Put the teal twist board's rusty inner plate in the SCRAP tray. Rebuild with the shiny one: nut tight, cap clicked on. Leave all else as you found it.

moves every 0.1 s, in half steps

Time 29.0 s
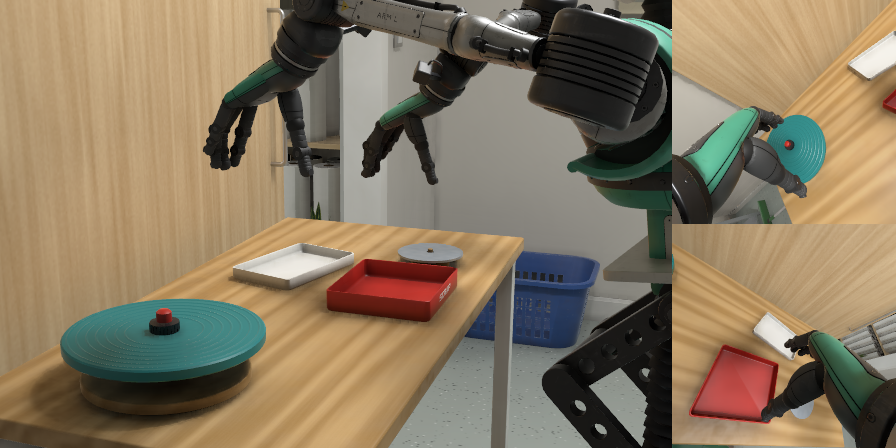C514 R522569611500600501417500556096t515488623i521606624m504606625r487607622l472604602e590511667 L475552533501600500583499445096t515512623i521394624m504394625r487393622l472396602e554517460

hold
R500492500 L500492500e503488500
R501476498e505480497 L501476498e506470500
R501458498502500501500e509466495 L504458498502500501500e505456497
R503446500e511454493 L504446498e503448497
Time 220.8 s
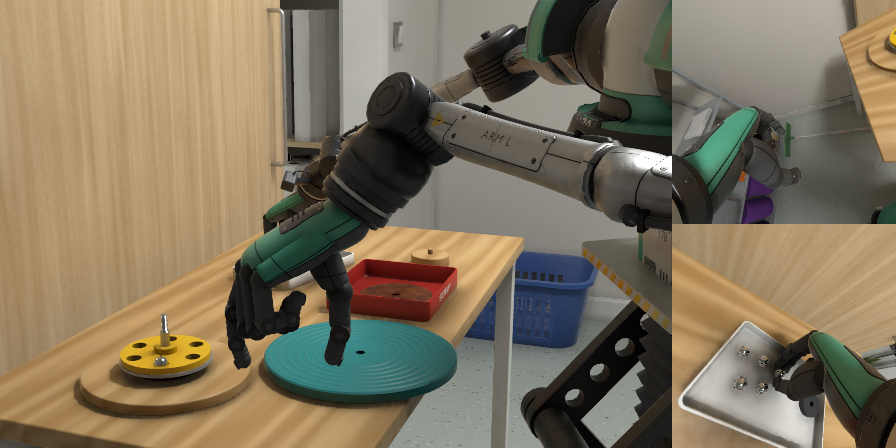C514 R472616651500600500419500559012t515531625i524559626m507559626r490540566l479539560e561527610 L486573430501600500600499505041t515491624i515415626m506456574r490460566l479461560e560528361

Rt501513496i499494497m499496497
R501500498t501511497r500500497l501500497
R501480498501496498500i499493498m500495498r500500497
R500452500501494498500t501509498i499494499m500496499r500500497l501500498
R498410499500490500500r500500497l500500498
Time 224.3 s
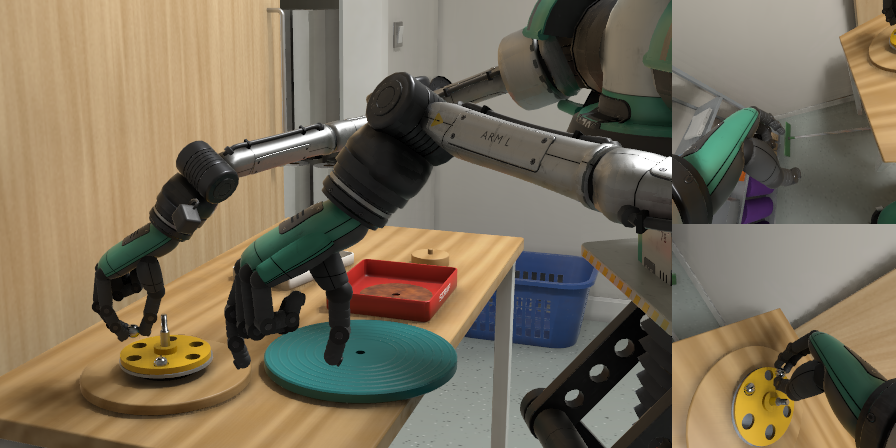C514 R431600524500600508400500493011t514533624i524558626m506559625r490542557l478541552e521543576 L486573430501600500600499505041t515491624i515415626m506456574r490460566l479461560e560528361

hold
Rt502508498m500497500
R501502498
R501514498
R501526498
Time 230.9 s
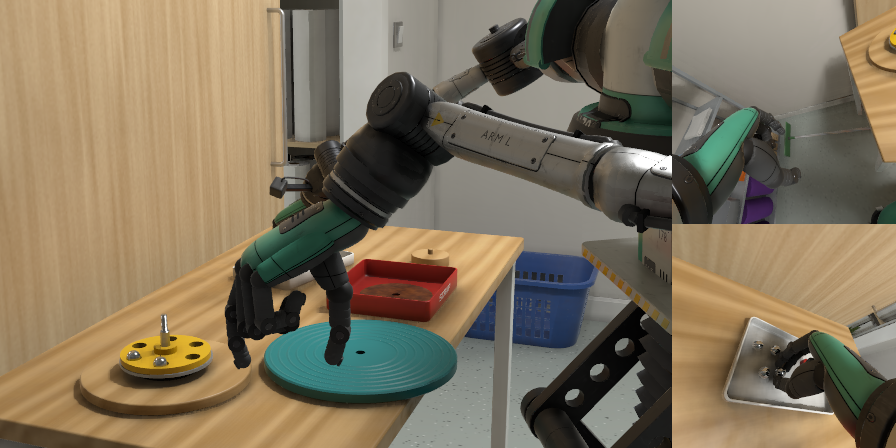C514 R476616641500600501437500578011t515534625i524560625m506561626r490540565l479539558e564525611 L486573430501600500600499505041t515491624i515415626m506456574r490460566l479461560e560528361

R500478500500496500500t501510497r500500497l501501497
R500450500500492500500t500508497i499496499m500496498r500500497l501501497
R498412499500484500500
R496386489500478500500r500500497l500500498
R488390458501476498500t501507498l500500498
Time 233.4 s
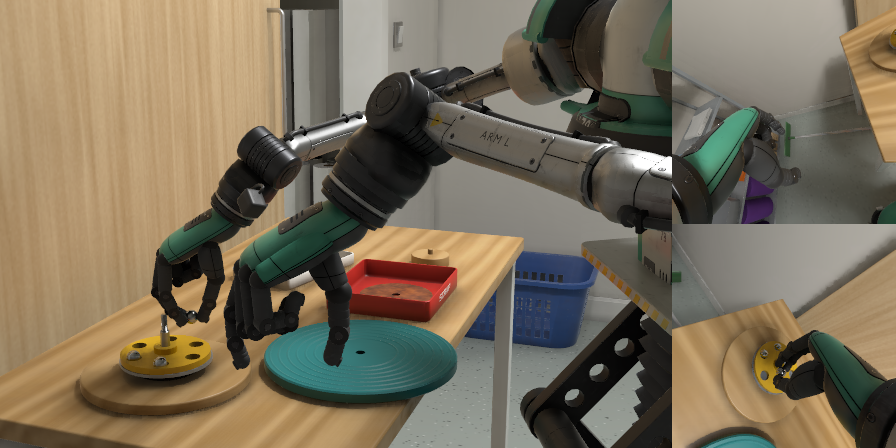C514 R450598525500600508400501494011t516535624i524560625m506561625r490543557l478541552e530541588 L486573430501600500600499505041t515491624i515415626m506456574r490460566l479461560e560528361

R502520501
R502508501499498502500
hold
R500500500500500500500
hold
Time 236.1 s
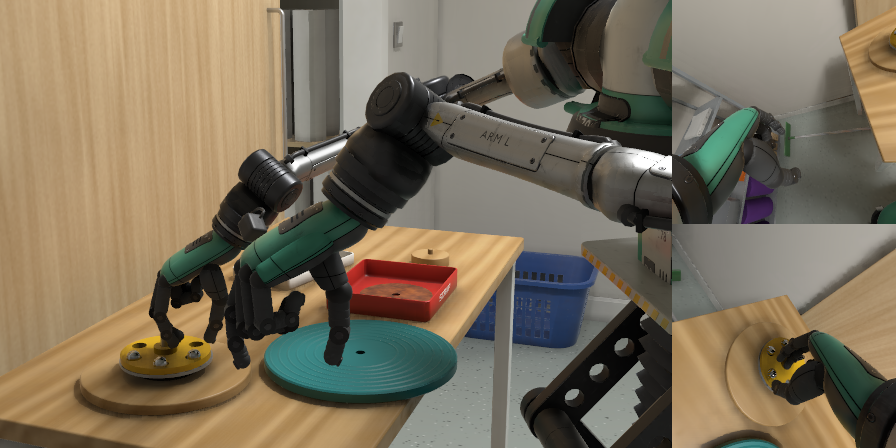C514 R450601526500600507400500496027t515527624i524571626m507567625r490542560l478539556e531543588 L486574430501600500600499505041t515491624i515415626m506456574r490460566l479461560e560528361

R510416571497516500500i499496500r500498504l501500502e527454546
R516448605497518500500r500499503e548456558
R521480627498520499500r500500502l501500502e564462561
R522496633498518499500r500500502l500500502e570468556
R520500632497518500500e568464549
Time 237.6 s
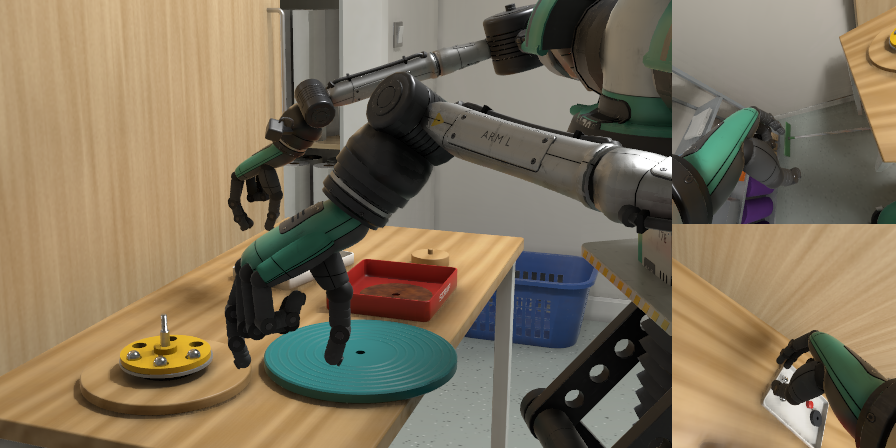C514 R464589618501600502409500542026t515526624i523567626m507567625r490540566l479539559e568518612 L486573430501600500600499505041t515491624i515415626m506456574r490460566l479461560e560528361

R521510630499518502500
R518540609500518500500
R514578577500518500500
R508594540500516500500
R503576515500512500500
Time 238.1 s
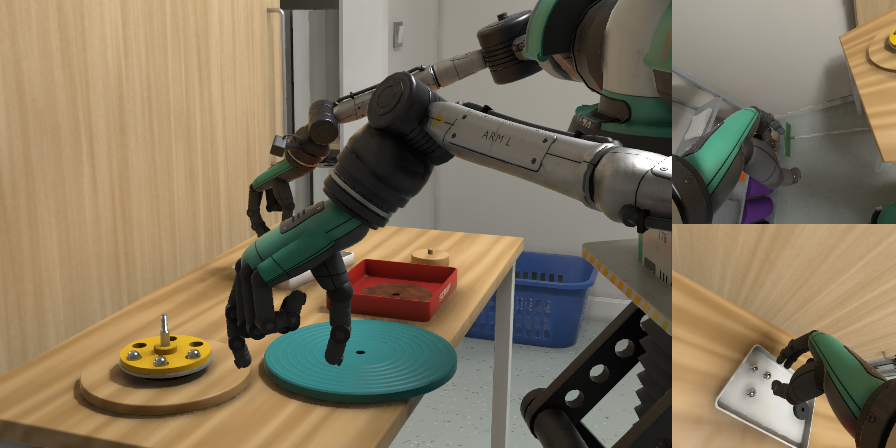C514 R468602642501600500417501556026t515526624i523567626m507567625r490540566l479539559e565522611 L486573431501600500600499505041t515491624i515415626m506456574r490460566l479461560e560528361

R502548501502508501500
R501526496
R501510498
R500504500500500500500
hold
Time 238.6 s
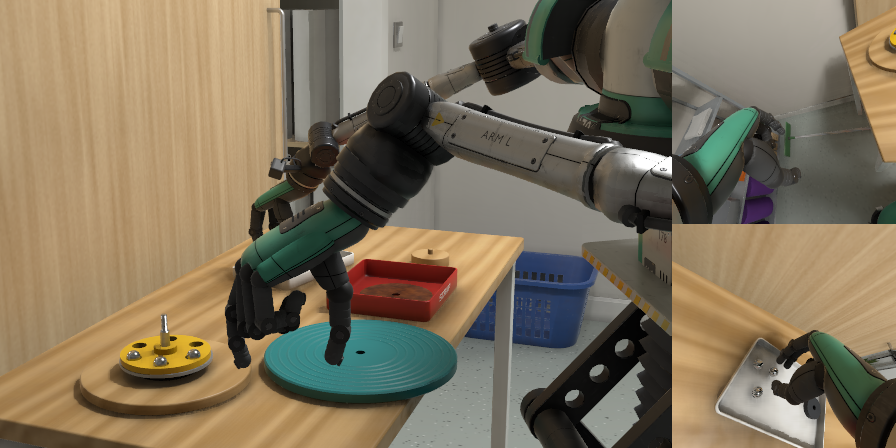C514 R468609643500600500419500559026t515526624i523567626m507567625r490540566l479539559e563525611 L486573430501600500600499505041t515491624i515415626m506456574r490460566l479461560e560528361

hold
hold
R496512502
R492526506
R495534506
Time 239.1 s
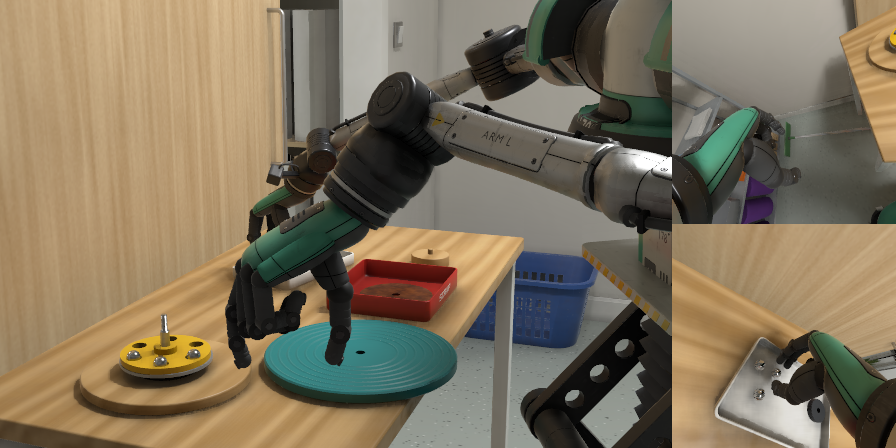C514 R467613643500600500419500559026t515526624i523567626m507567625r490540566l479539559e561527610 L486573430501600500600499505041t515491624i515415626m506456574r490460566l479461560e560528361

R498530506t500502500i500496500m500497500e485508493
R500520503t500505500i500494500m500495500
R499508502i500494500m500495500
Rt500504500i500493500m500495500
R501502498t500504500m500495500
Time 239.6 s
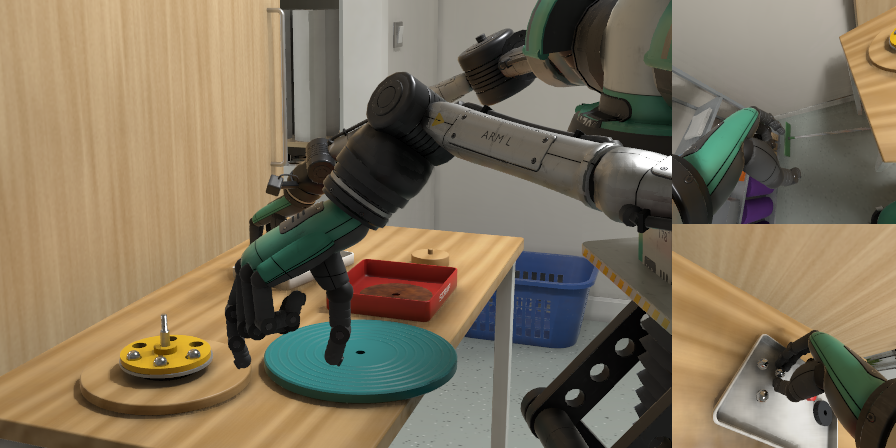C514 R466616644500600500419500559014t515531624i524560626m507561625r490540566l479539559e559529609 L486573430501600500600499505041t515491624i515415626m506456574r490460566l479461560e560528361

Rt500504500m500495500
Rt500503499i500497499m500499499
Rt501507497i499495498m499498498r500501498l500500498
Rt501512496i499493497m499496497r500500497l501500497
R500498500t501510497i499494498m500496498
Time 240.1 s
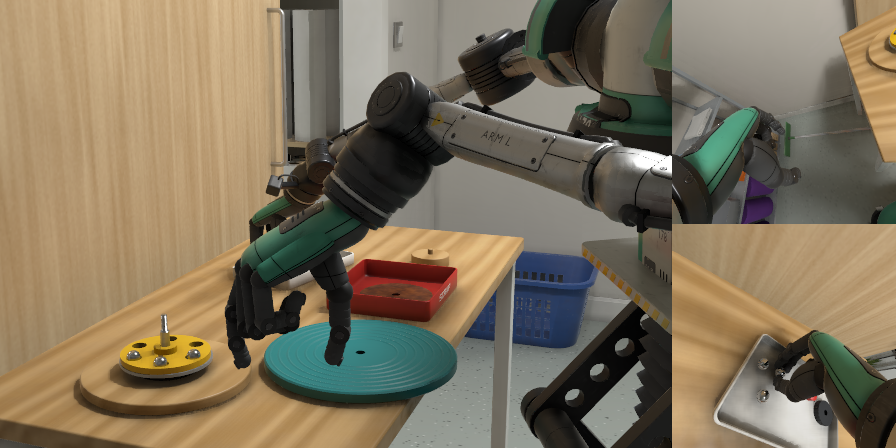C514 R466616644500600500419500559011t515533624i524558626m506559624r491540563l479539557e559529609 L486573430501600500600499505041t515491624i515415626m506456574r490460566l479461560e560528361

R500480500500496500500t501509498m500497499r500500497l501501497
R500452500500494500500t501508498r500500497
R498414499500488500500t501507498l500500498
R496388492500484500500i499495498m500498499r499500497l500500498
R486390464500482500500l500500498
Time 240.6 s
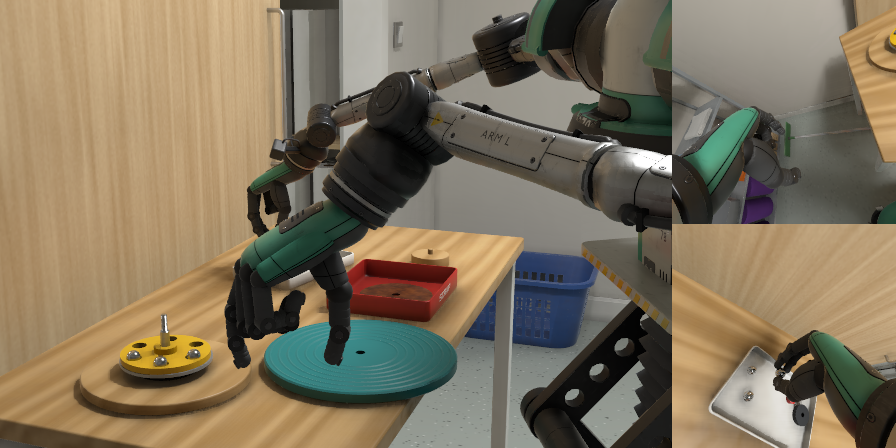C514 R466598643500600501414499551011t515532624i524558626m506559625r490540559l479540554e564522611 L486573431501600500600499505041t515491624i515415626m506456574r490460566l479461560e560528361

R477412431498482499500r500501498l500501498
R466448401498482499500
R459478387498482499500
R457498377498480499500r499502499l500501499
R457500377499482502500
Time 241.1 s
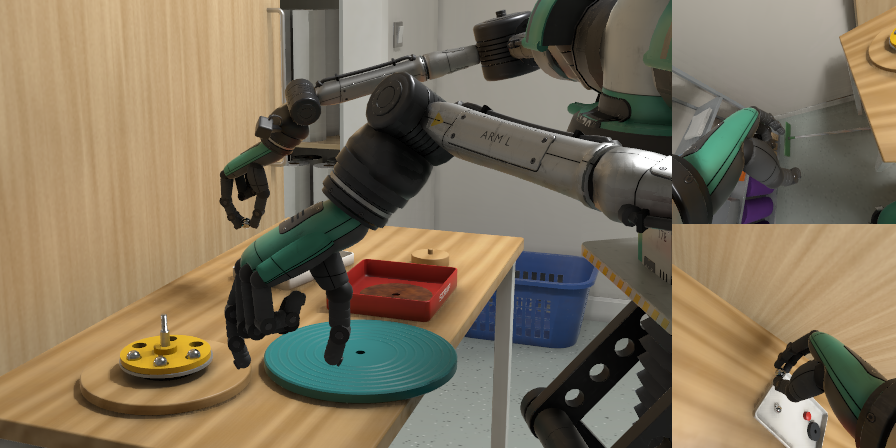C514 R457589616501600501407501537011t515533624i524558625m506559625r490542557l478541552e563521611 L486573430501600500600499505041t515491624i515415626m506456574r490460566l479461560e560528361

R458498376499482502500m500498500
R458500376500482500500
R458500376498482499500l500500501
R457500377498482499500e444522476
R458500379499482502500e442522472
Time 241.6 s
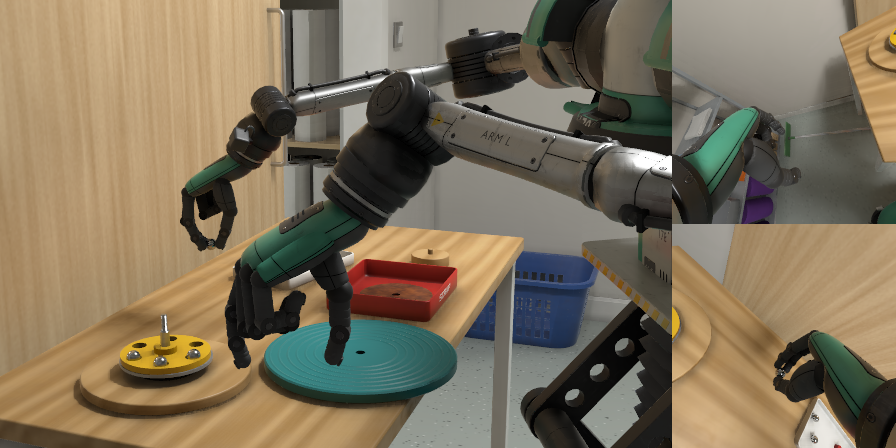C514 R447590584501600500402501522011t515533624i524558625m506559625r490542557l478542552e552528607 L486573430501600500600499505041t515491624i515415626m506456574r490460566l479461560e560528361

R458498379499482502500
R459500377500482500500
R459500377500480500500
R459500377500480500500
R458502379500482503500
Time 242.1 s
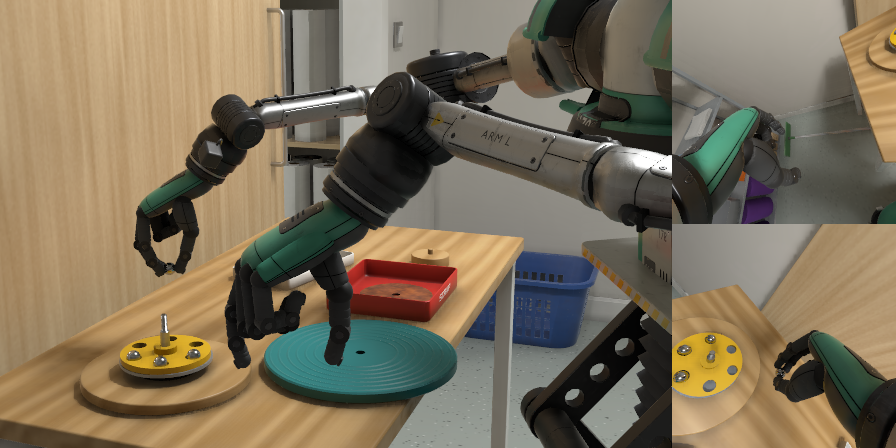C514 R436590553501600500400501505011t515533624i524558625m506559625r490542557l478542552e536535596 L486573430501600500600499505041t515491624i515415626m506456574r490460566l479461560e560528361

R460518383499482502500t502506499m500498499e441522440
R465536395500482500500e445520438
R480544431500486500500
R492544469499492502500
R501534496499496502500
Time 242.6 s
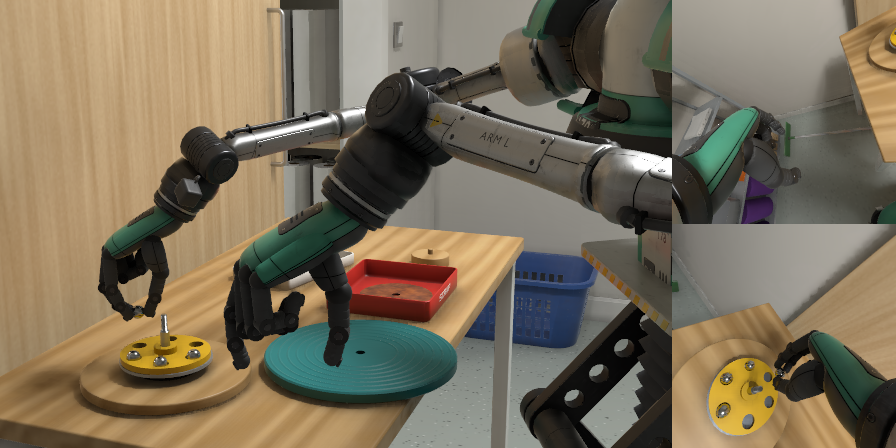C514 R430599535501600500400501493011t515532624i524558625m506559625r490542557l478542552e525540584 L486574430501600500600499505041t515491624i515415626m506456574r490460566l479461560e560528361

R502518501
R500506503
hold
hold
hold
hold
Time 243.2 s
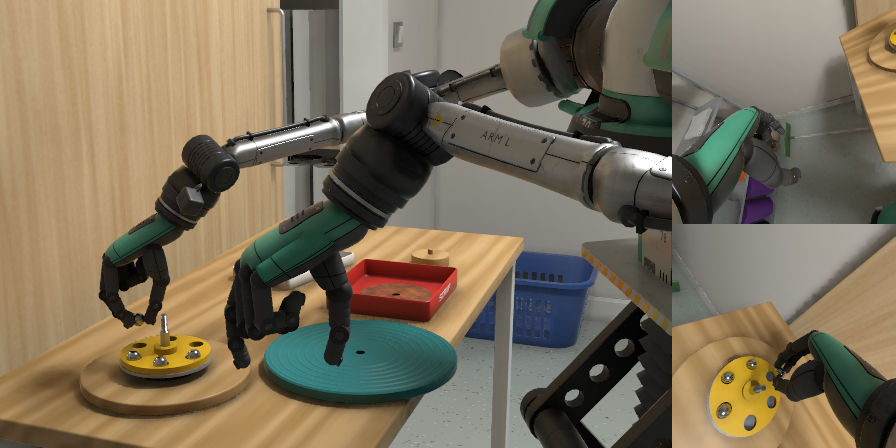C514 R430600535500600500400500493011t515532624i524558625m506559625r490542557l478542552e526541583 L486573430501600500600499505041t515491624i515415626m506456574r490460566l479461560e560528361

hold
hold
R500514500
R502528501
R503534500
R500528500
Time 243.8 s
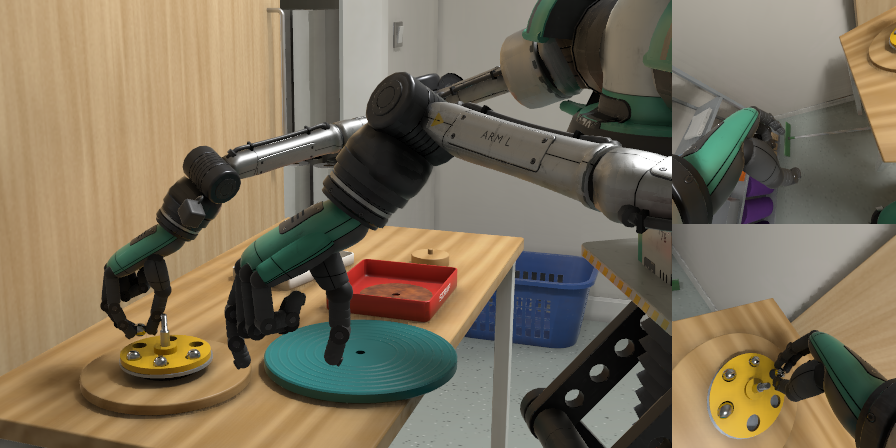C514 R431605535500600500400500493011t515532624i524558625m506559625r490542557l478542552e526543582 L486573430501600500600499505041t515491624i515415626m506456574r490460566l479461560e560528361

R500518500
R500510500t501506498i499497499
R501504498t500502500i500499500m500499500
R501504498t500499500i500501500m500501500
Rt500499500i500502500m500502500
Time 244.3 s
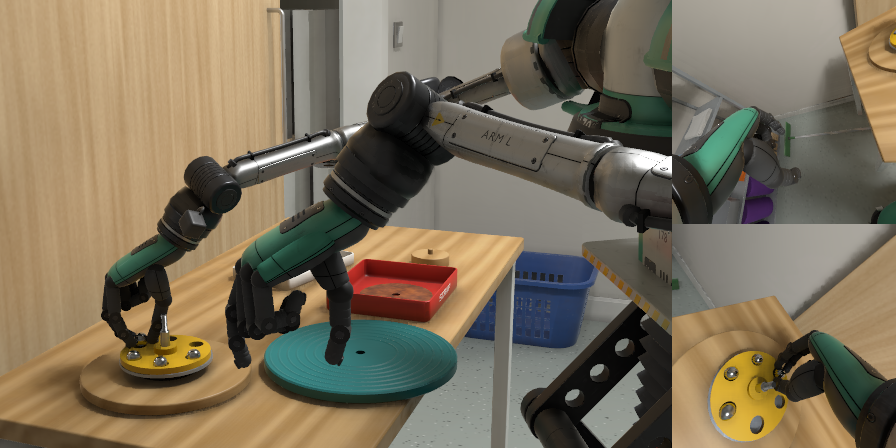C514 R430607535500600500400500493013t515531625i524558625m506559625r490542557l478542552e526544582 L486573430501600500600499505041t515491624i515415626m506456574r490460566l479461560e560528361

Rt500498500i500503500m500503500
Rt501497500i500503500m500503500
Rt501495500i500505500m500504500
R502504501t501494500i501506500
Ri501506501
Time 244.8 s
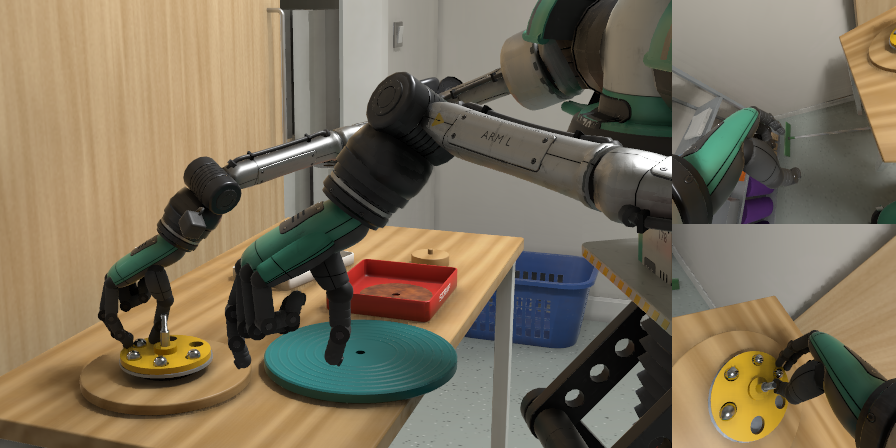C514 R430607535500600500400500493020t516528624i524562625m506564625r490542557l478542552e526544582 L486573430501600500600499505041t515491624i515415626m506456574r490460566l479461560e560528361

Rt500496500
hold
R500504500t500500501
Rt500503500
Rt500502500i499503501r501498509l501498507
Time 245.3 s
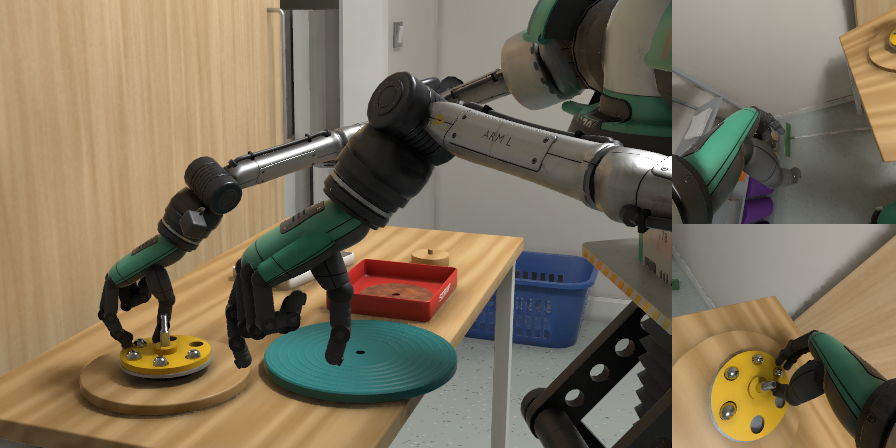C514 R431607535500600500400500493025t515524625i524564625m506565625r490542557l478542552e526544582 L486573430501600500600499505041t515491624i515415626m506456574r490460566l479461560e560528361

R500502500t500505499i499501500m500499500
R500484500501502498500t500503499m500500499r500499506
R502458504501506498500t500501500i500502500m500502500
R506422521500512500500t499498500i500502500r500500501
R520406545500518500500t499498501i500502500m500502501e519460542
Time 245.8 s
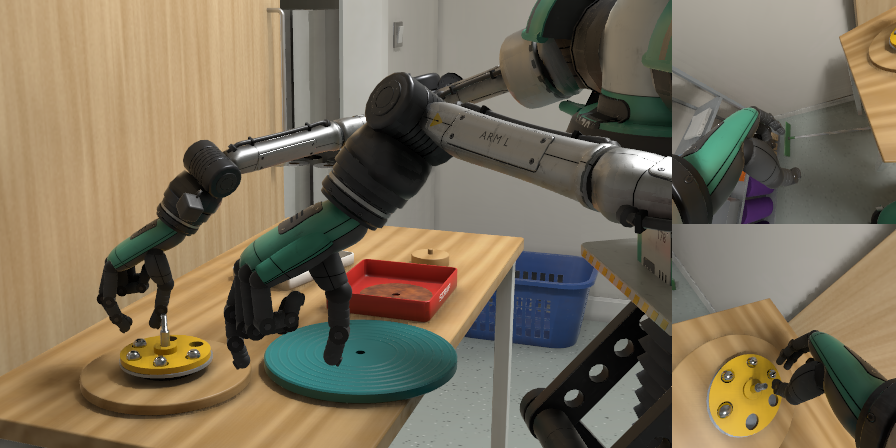C514 R431600536501600500400501497023t515528624i523566625m506566625r490540566l479539559e526541584 L486574430501600500600499505041t515491624i515415626m506456574r490460566l479461560e560528361

R535424579500520500500e539460559
R549462606500520500500m500501500e560466569
R556490623501520498500
R556496626501520498500
R555498624500520500500
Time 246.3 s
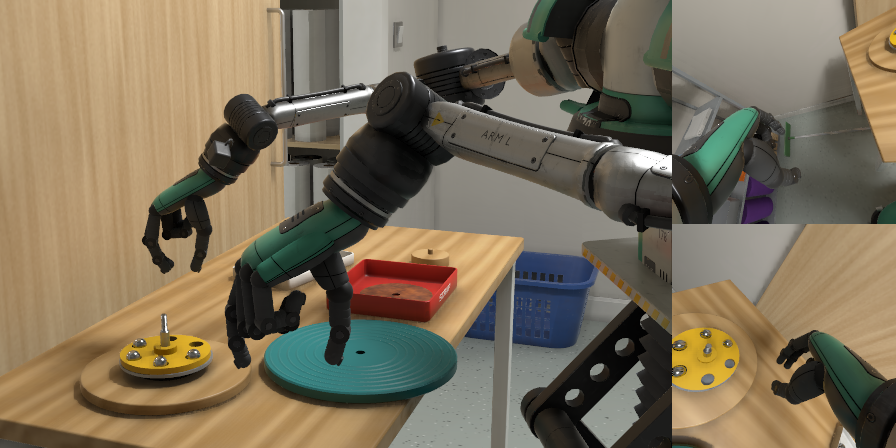C514 R442589562500600500401500515026t515526625i523567625m506567625r490540566l479539559e541533600 L486573431501600500600499505041t515491624i515415626m506456574r490460566l479461560e560528361

R556500623498520499500
R558500624500520497500
R558498624501520498500
R556498623500520500500
R556500623500520500500
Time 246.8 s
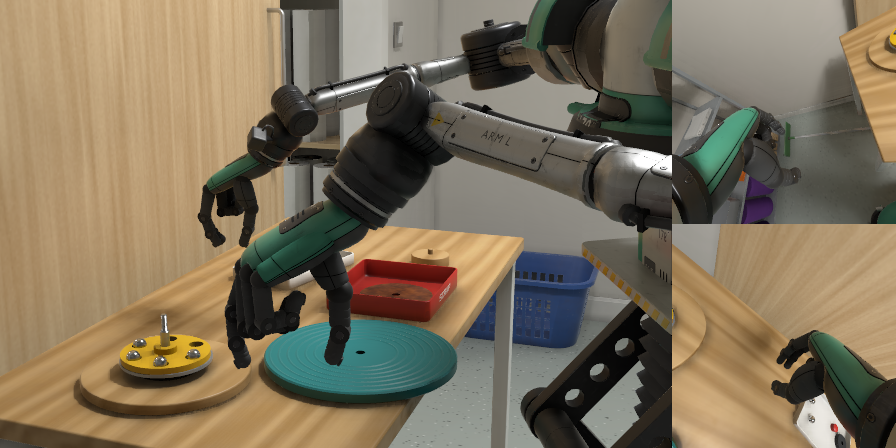C514 R457589593500600500405500532026t515526625i523567625m506567625r490540566l479539559e560523610 L486573430501600500600499505041t515491624i515415626m506456574r490460566l479461560e560528361

R556500623501520498500
R556500623501520498500
R556504623500520500500
R554514619500520500500
R544550594500520500500
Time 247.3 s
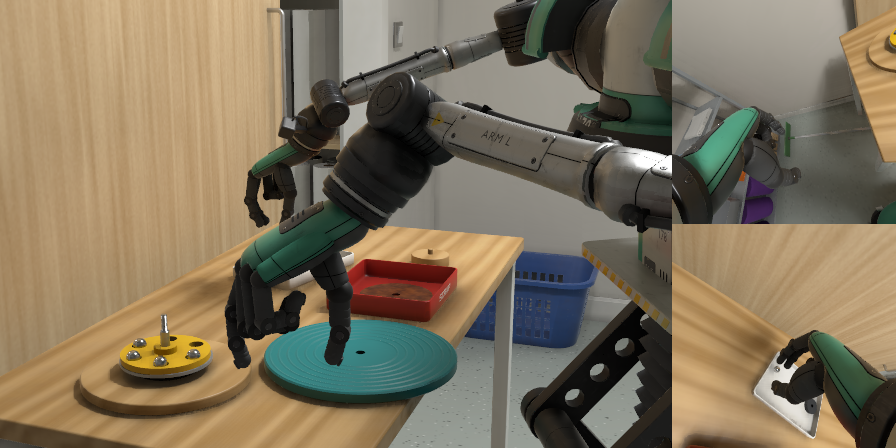C514 R470591625500600500412500548026t515526625i523567625m506567625r490540566l479539559e572514613 L486573430501600500600499505041t515491624i515415626m506456574r490460566l479461560e560528361

R530584564500520500500
R517590533501516498500
R507568511501510498500
R500540500502506501500
R501522498
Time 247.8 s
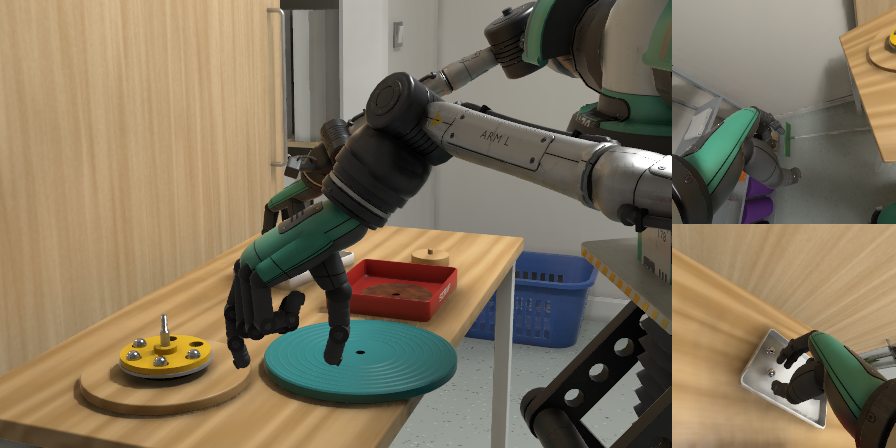C514 R474608634501600500419500558026t515526625i523567625m506567625r490540566l479539559e569519612 L486574431501600500600499505041t515491624i515415626m506456574r490460566l479461560e560528361

hold
hold
hold
R497502500498486499500
R494504500498470499500
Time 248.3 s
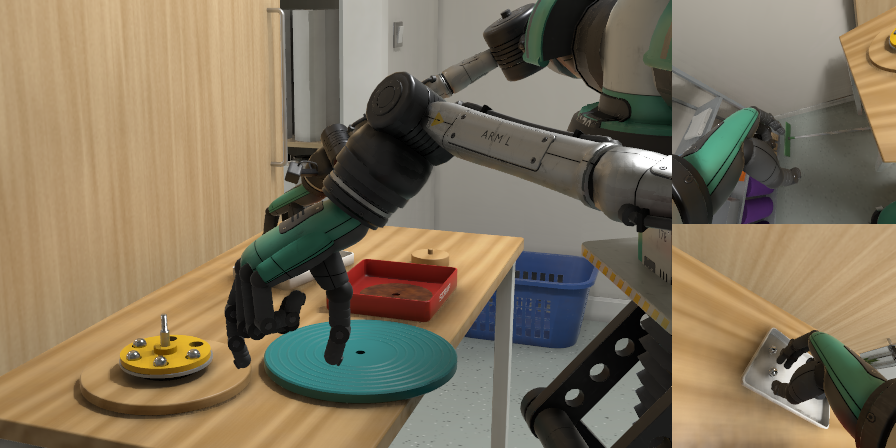C514 R474609634500600500417500556026t515526625i523567625m506567625r490540566l479539559e569520612 L486573430501600500600499505041t515491624i515415626m506456574r490460566l479461560e560528361

R496504502500464500500
R496506502500466500500
R497514503500478500500
R499524502
R500528500
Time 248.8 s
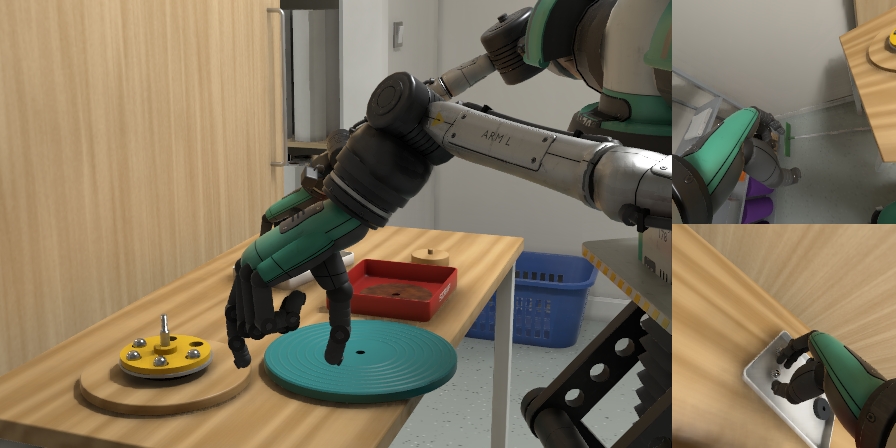C514 R473612634501600500407500536026t515526625i523567625m506567625r490540566l479539559e567521612 L486573430501600500600499505041t515491624i515415626m506456574r490460566l479461560e560528361

R500526500t500504499i500498500m500498500
R500516500t500507499i500496500m500495500
R501508498t500506500i500496500
R501502498i500496500m500495500
Rt500503500i500496500m500495500
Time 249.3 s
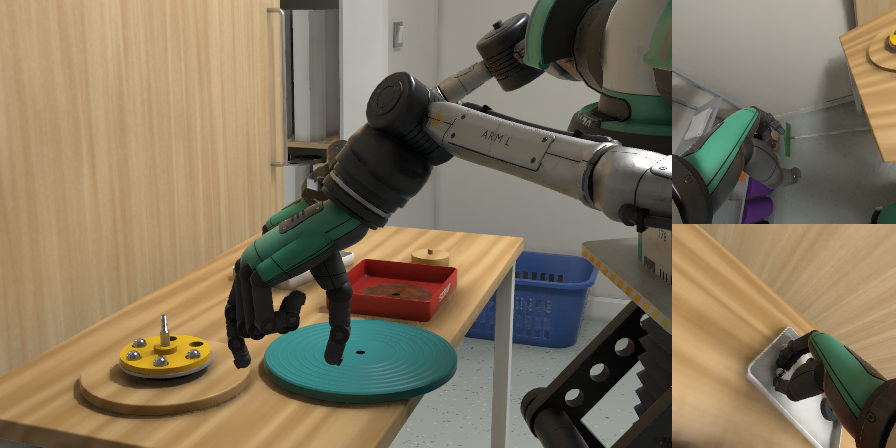C514 R473616634500600500407500536015t515532624i523563625m506562625r490540566l479539559e566523612 L486573430501600500600499505041t515491624i515415626m506456574r490460566l479461560e560528361

R500500500t500504500i500496500m500495500
Rt500500499i500495500m500501500
Rt500503499i500499500m500498499
Rt501508498i500499499m500496498r500500498l500500499
R500498500500498500500t501509498i499499499r500500497l500500497
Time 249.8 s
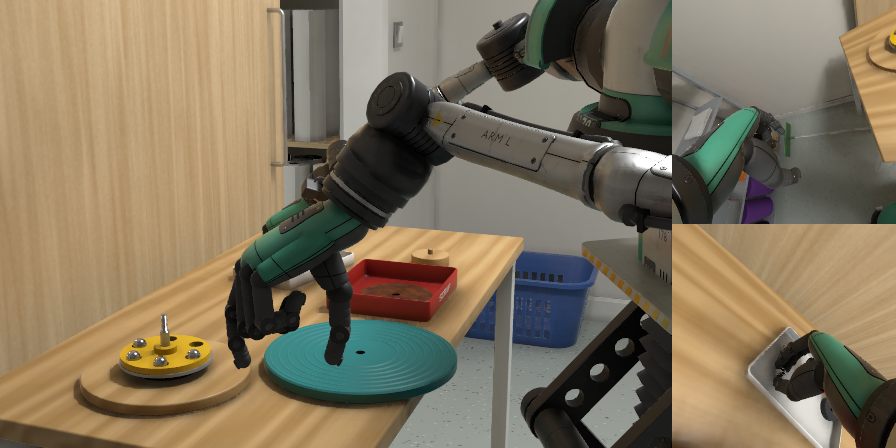C514 R473616634500600500407500536012t515533624i524560625m506560625r490540566l479540559e566523612 L486573430501600500600499505041t515491624i515415626m506456574r490460566l479461560e560528361

R500476500500496500500
R498450496500494500500t500506498i499497499r500500497l501500498
R490420471500490500500r500500497l501501498
R483410439500486500500l500501498
R474432403500484500500r500500497l500500498
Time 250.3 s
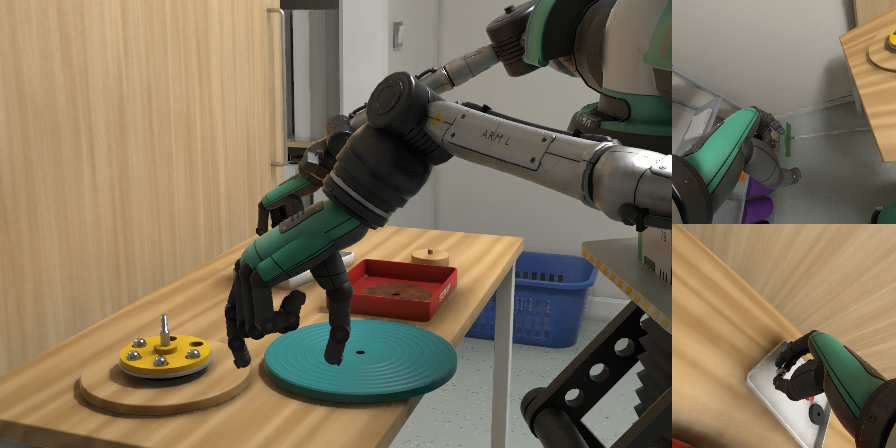C514 R472603628500600501404500529012t515534624i523560625m506560625r490540561l479540555e570517613 L486573431501600500600499505041t515491624i515415626m506456574r490460566l479461560e560528361

R468470376498484499500t501507498l500501498
R464494363498484499500r499501498
R462500361499486502500l500501499
R464500363499486502500t500507498r500501499l500500499
R465498361500484500500r500501499e451532487
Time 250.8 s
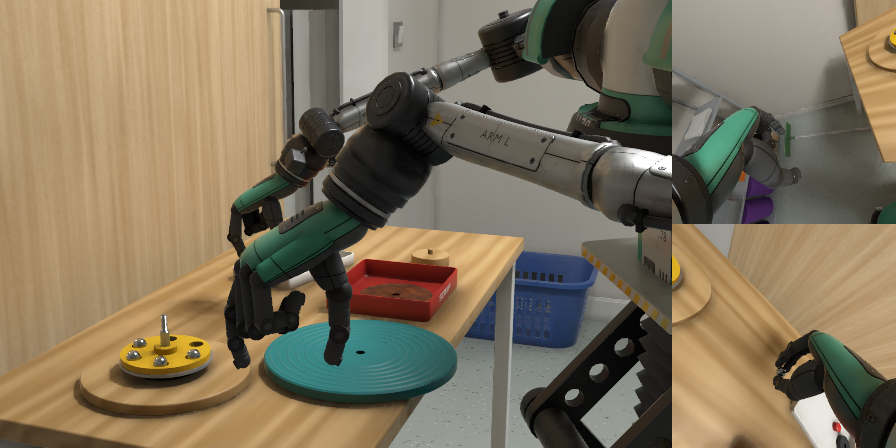C514 R463599595500600500401500516012t515534624i523560625m506560625r490541558l478541553e565522612 L486573431501600500600499505041t515491624i515415626m506456574r490460566l479461560e560528361

R467498362498484499500
R464498363499484502500t500505499i500498499m500497499
R467502362500484500500l500500501
R465500361500484500500r500500501
R465500361500484500500
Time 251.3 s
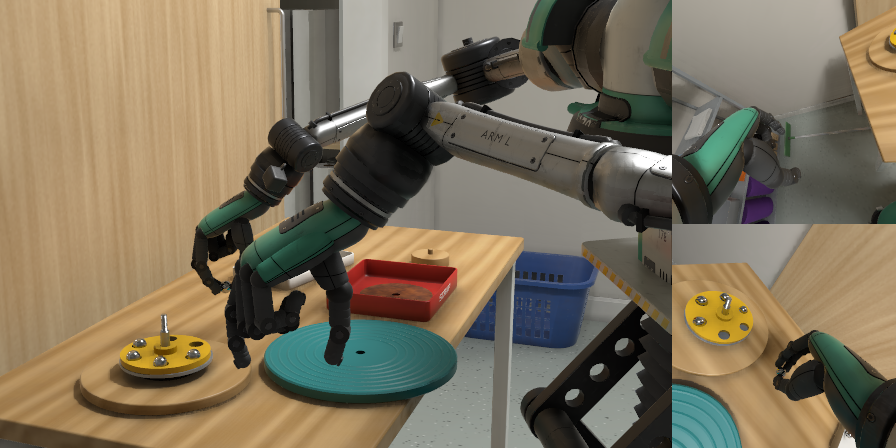C514 R455599560501600500400500502012t515533624i524560625m507560625r490542558l478541553e549532605 L486573430501600500600499505041t515491624i515415626m506456574r490460566l479461560e560528361

R467500368499484502500
R474500397499488502500e442526457
R484502432500492500500
R491504464
R497506485
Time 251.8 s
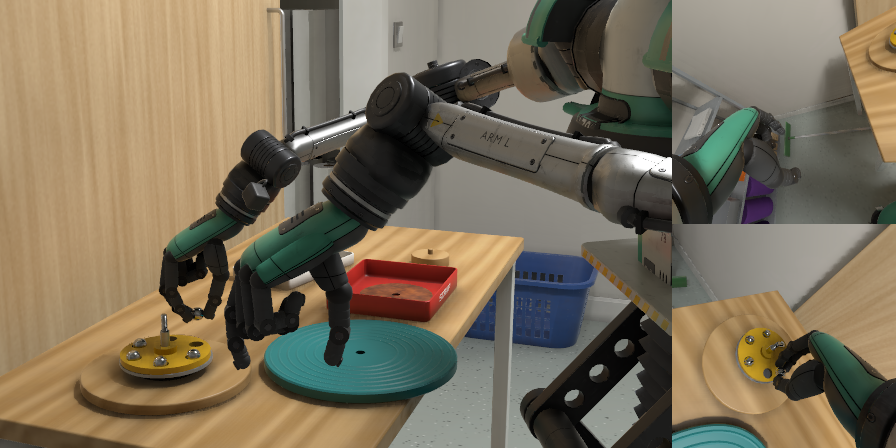C514 R449600536501600500400501493012t515533624i524560625m507560625r490542559l478541553e537539595 L486574430501600500600499505041t515491624i515415626m506456574r490460566l479461560e560528361

R498504496
hold
hold
hold
R501514498
R501528496
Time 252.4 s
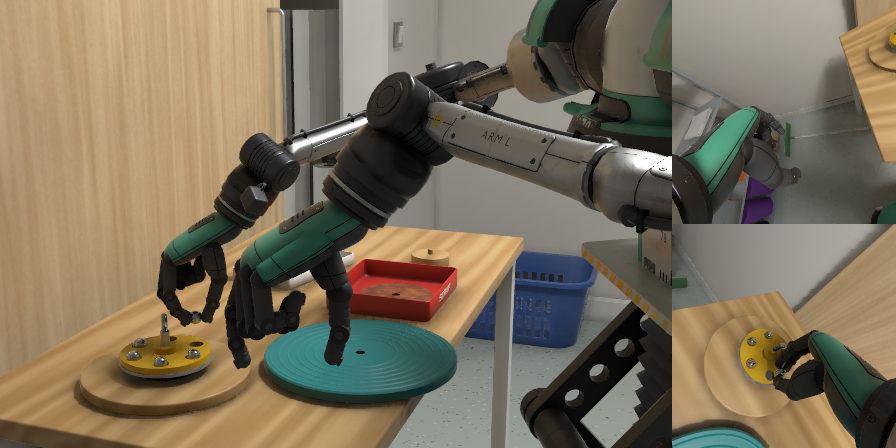C514 R449601536500600500400500493012t515533624i524560625m507560625r490542559l478541553e536539594 L486573430501600500600499505041t515491624i515415626m506456574r490460566l479461560e560528361

R503534497
R501528498
R500518500
R500510500t500504499
R500506500t500502500i500499500m500499500
